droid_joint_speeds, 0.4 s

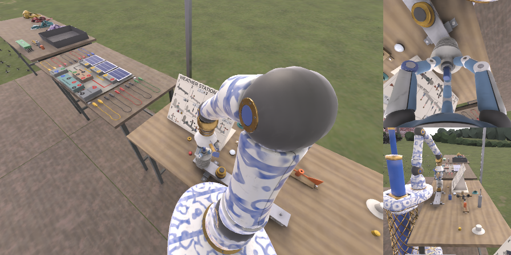R joints 10 3 8 137 -1 40 -68, 349 -11 152, 0 0 -100, 40 92 0, 30, tips 0 -23 146, 19 12 146, -20 13 146. Torso joints 585. Base. Head -14 50. Camera 14 132 755, 62 -16 -77, -25 -97 0

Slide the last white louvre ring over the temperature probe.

[0.00, 0.00, 0.00, 0.00, 0.00, 0.00, 0.00, 0.75, 0.000, -0.025, 0.007, 0.029, 0.013, 0.009, -0.027, 0.017, 0.009, 0.000, 0.000, 0.000, 0.000, 0.00, 0.00]
